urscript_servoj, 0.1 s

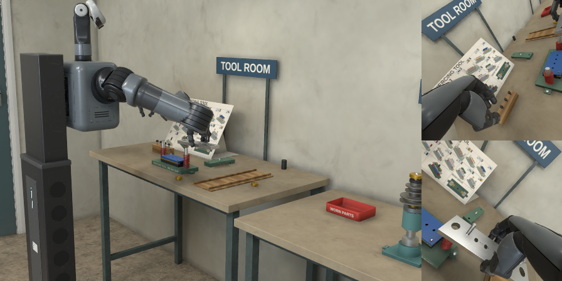R joints 44 58 -64 128 24 -78 79, 528 -95 953, 5 0 -100, 100 4 5, 44, tips 16 14 124, 26 74 125, 6 74 124, -13 41 58. L joints 14 56 4 106 69 -79 -10, 571 390 1013, -1 0 -100, -89 46 1, 18, tips 17 -30 123, 25 -64 124, 6 -64 125, -13 -40 67. Torso joints 686. Base. Camera -764 -1735 1393, 63 75 -20, 77 -64 1
servoj([0.7692, 1.0052, -1.1117, 2.2368, 0.4257, -1.3672, 1.3716]) # right
rq_move(139) # right
set_thumb([0.016, 0.014, 0.124]) # right
set_index([0.026, 0.074, 0.125]) # right
set_middle([0.006, 0.074, 0.124]) # right
set_ring([-0.013, 0.041, 0.058]) # right
servoj([0.2376, 0.9857, 0.0716, 1.8548, 1.1958, -1.3735, -0.1748]) # left
rq_move(208) # left
set_thumb([0.017, -0.030, 0.123]) # left
set_index([0.025, -0.064, 0.124]) # left
set_middle([0.006, -0.064, 0.125]) # left
set_ring([-0.013, -0.040, 0.067]) # left
set_torso([0.686])
set_base([0.000, 0.000, 0.0000])

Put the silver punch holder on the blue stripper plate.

servoj([0.8548, 0.8414, -1.1505, 2.1725, 0.4235, -1.4723, 1.4211]) # right
rq_move(178) # right
set_thumb([0.021, 0.055, 0.111]) # right
set_index([0.024, 0.053, 0.119]) # right
set_middle([0.006, 0.055, 0.117]) # right
set_ring([-0.013, 0.042, 0.057]) # right
servoj([0.2325, 0.9856, 0.0757, 1.8587, 1.1970, -1.3730, -0.1752]) # left
set_ring([-0.013, -0.040, 0.066]) # left
set_base([0.000, 0.000, -0.0002])
